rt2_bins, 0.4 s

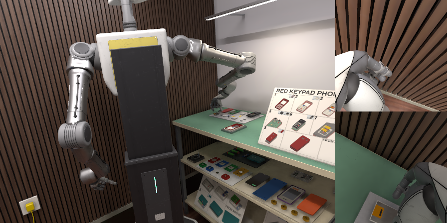R 431 -592 884, -4 13 -99, 95 31 0, 29, tips 15 20 122, 16 82 123, 7 47 80, -11 44 71. L 169 249 623, 36 -66 -66, -63 -69 36, 104, tips 9 10 133, 25 -112 135, 6 -113 135, -11 -113 131. Base. Camera -1014 68 1319, 95 -18 -25, -22 -97 -11

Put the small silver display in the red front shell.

0 128 128 127 128 128 128 184 128 128 128 128 128 128 128 128 128 128 128 128 128 128 128 128 128 128 0 128 128 128 128 128 128 128 128 128 128 128 128 128 128 128
